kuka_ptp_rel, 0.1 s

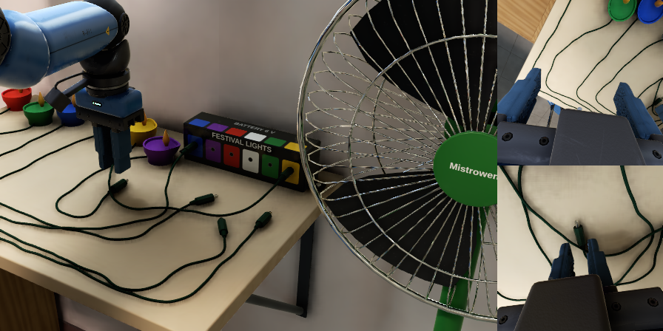R joints 7 -2 86 0 -84 18, 414 -259 54, 1 0 -100, -42 -91 0, 21. L joints -20 28 77 0 -105 20, 569 42 228, 0 0 -100, 0 -100 0, 94. Torso joints 805. Base. Camera -432 -538 505, 88 7 -46, 9 -100 2

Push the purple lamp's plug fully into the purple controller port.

L: PTP_REL {A1 0.00, A2 -0.02, A3 0.05, A4 0.00, A5 -0.02, A6 0.00}
